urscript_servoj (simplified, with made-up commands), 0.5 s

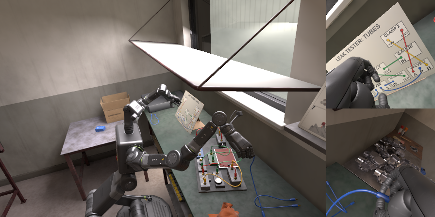R joints 126 48 -67 48 34 -105 60, 568 -593 358, 23 -3 -97, 18 -98 8, 0, tips 16 36 105, 19 57 107, 6 45 63, -10 43 56, -22 41 51. L joints 115 63 -68 103 75 -99 43, 512 347 241, -1 5 -100, -99 -16 0, 13, tips 17 -27 106, 17 -67 108, 6 -43 74, -10 -40 66, -21 -39 60. Torso joints 174. Base. Camera 65 -1259 1025, 18 89 -42, 96 -26 -13
right: servoj([2.2070, 0.8448, -1.1656, 0.8465, 0.5983, -1.8360, 1.0506])
right: rq_move(255)
right: set_thumb([0.016, 0.036, 0.105])
right: set_index([0.019, 0.057, 0.107])
right: set_middle([0.006, 0.045, 0.063])
right: set_ring([-0.010, 0.043, 0.056])
right: set_little([-0.022, 0.041, 0.051])
left: servoj([2.0003, 1.1019, -1.1844, 1.8061, 1.3097, -1.7322, 0.7506])
left: rq_move(219)
left: set_thumb([0.017, -0.027, 0.106])
left: set_index([0.017, -0.067, 0.108])
left: set_middle([0.006, -0.043, 0.074])
left: set_ring([-0.010, -0.040, 0.066])
left: set_little([-0.021, -0.039, 0.060])
set_torso([0.174])
set_base([0.000, 0.000, 0.0000])

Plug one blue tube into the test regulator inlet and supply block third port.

right: servoj([2.2623, 0.8960, -1.2579, 1.1023, 0.4586, -1.6267, 0.9228])
right: set_thumb([0.022, 0.055, 0.094])
right: set_index([0.023, 0.039, 0.094])
right: set_little([-0.021, 0.041, 0.051])
left: servoj([1.9948, 1.1025, -1.1870, 1.8065, 1.3073, -1.7270, 0.7513])
left: set_thumb([0.017, -0.026, 0.107])
left: set_index([0.018, -0.067, 0.108])
set_torso([0.176])
set_base([0.000, 0.000, 0.0002])
